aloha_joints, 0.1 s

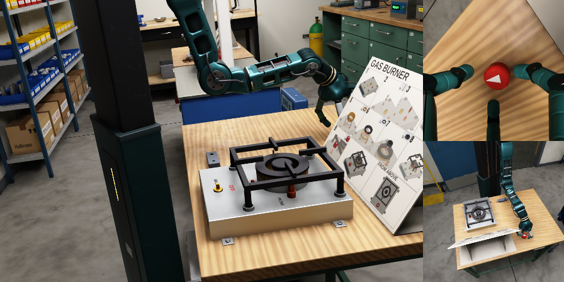R joints 25 7 92 20 -49 155, 507 -156 49, 22 -2 -98, -97 10 -22, 61, tips 0 -38 152, 34 19 152, -34 19 153. Torso joints 813. Base. Camera -432 -1013 523, 45 81 -37, 85 -52 -11
[0.434, 0.118, 1.608, 0.341, -0.863, 2.711, 0.41, 0.000, -0.038, 0.152, 0.034, 0.019, 0.152, -0.034, 0.019, 0.153, 0.813, 0.000, 0.000, 0.000]

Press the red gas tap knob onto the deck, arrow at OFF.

[0.432, 0.124, 1.547, 0.348, -0.816, 2.697, 0.41, 0.000, -0.039, 0.152, 0.034, 0.020, 0.153, -0.034, 0.020, 0.153, 0.813, 0.000, 0.000, 0.000]
